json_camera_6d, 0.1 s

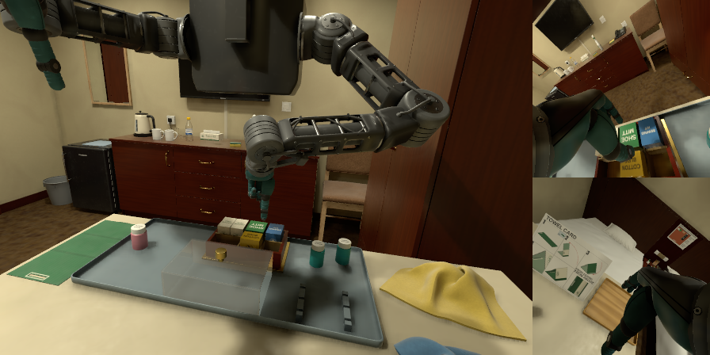R -278 -106 275, -4 95 29, -20 28 -94, 96, tips 15 -12 123, 21 106 124, 4 106 125, -13 107 122. L -9 80 669, -5 95 31, 8 31 -95, 30, tips 15 -14 125, 15 -75 125, 6 -43 75, -10 -41 66. Camera 1204, 4 -95 -30
{"right": {"position": [-0.278, -0.106, 0.275], "rotation": [0.979, 0.096, -0.177, -0.198, 0.282, -0.939], "gripper": 0.096, "thumb": [0.015, -0.012, 0.123], "index": [0.021, 0.106, 0.124], "middle": [0.004, 0.106, 0.125], "ring": [-0.013, 0.107, 0.122]}, "left": {"position": [-0.009, 0.080, 0.669], "rotation": [0.996, 0.019, 0.090, 0.080, 0.311, -0.947], "gripper": 0.030, "thumb": [0.015, -0.014, 0.125], "index": [0.015, -0.075, 0.125], "middle": [0.006, -0.043, 0.075], "ring": [-0.010, -0.041, 0.066]}}

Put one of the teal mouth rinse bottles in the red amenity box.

{"right": {"position": [-0.277, -0.106, 0.275], "rotation": [0.979, 0.097, -0.177, -0.198, 0.282, -0.939], "gripper": 0.096, "thumb": [0.015, -0.012, 0.123], "index": [0.021, 0.106, 0.124], "middle": [0.004, 0.106, 0.125], "ring": [-0.013, 0.107, 0.122]}, "left": {"position": [0.027, 0.086, 0.656], "rotation": [0.975, -0.023, 0.222, 0.218, 0.310, -0.925], "gripper": 0.027, "thumb": [0.015, -0.017, 0.125], "index": [0.016, -0.068, 0.124], "middle": [0.006, -0.044, 0.074], "ring": [-0.010, -0.041, 0.065]}}
